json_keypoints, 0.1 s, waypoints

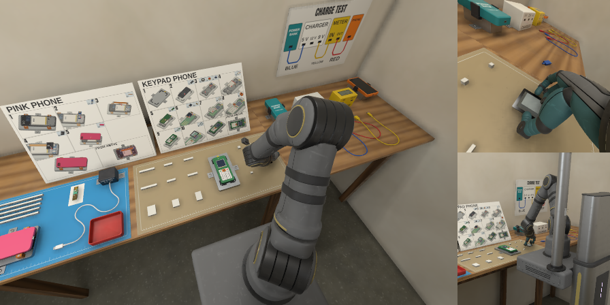R 438 -180 7, 35 0 -94, 0 -100 0, 23, tips 14 14 91, 14 63 91, 6 37 58. Base. Camera 11 134 692, 59 -21 -78, -33 -94 0
{"arm": {"points": [396.0, -180.1, 119.3, 437.6, -158.4, 6.7, 437.6, -201.8, 6.8], "thumb": [13.9, 14.2, 90.7], "index": [14.0, 63.4, 91.3], "middle": [5.7, 37.2, 57.5]}, "base": [0.0, 0.0, 0.000]}

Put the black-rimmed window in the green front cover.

{"arm": {"points": [398.1, -176.0, 138.3, 438.5, -161.1, 25.4, 438.8, -189.7, 25.3], "thumb": [13.9, 18.1, 89.7], "index": [13.7, 60.0, 90.6], "middle": [5.7, 37.1, 55.7]}, "base": [0.3, -0.3, 0.000]}
